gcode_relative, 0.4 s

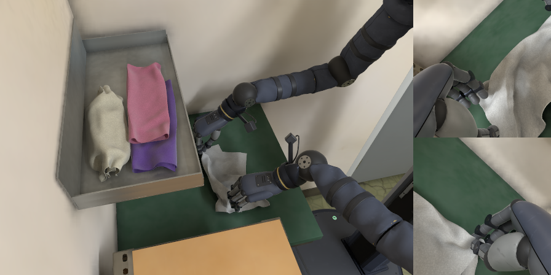R 548 -313 29, 14 0 -99, 99 2 14, 0, tips 21 49 121, 25 60 127, 5 48 123, -12 48 122, -28 50 109. L 493 -95 48, 16 -5 -99, -95 26 -17, 40, tips 15 -18 124, 21 -73 125, 4 -73 125, -12 -73 122, -27 -75 109. Camera 713 286 818, -18 -62 -76, -96 28 -1

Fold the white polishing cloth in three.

T1 G91 G1 X0.0 Y-0.1 Z0.0
T2 G91 G1 X31.5 Y-12.1 Z3.1 A1.0 B3.0 C-0.4 S32.1
T2 M100 (thumb) 0.2 -5.0 -0.1
T2 M100 (index) -0.1 3.2 0.0
T2 M100 (middle) 0.0 1.8 -0.1
